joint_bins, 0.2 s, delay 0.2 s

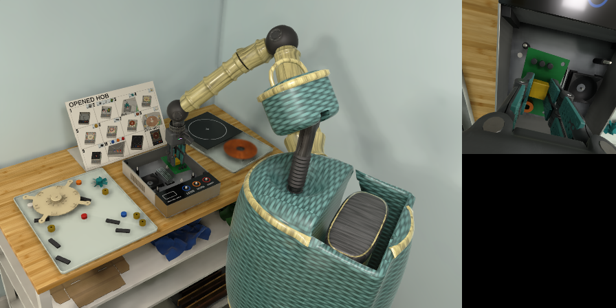R joints 138 39 14 110 -60 -46 -121, 683 -370 100, 0 0 -100, 43 90 0, 29. Torso joints 684. Base. Camera -215 926 1233, 37 -74 -57, -86 -50 10

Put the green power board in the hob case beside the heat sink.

125 128 127 128 126 132 129 54 128 128 128 128
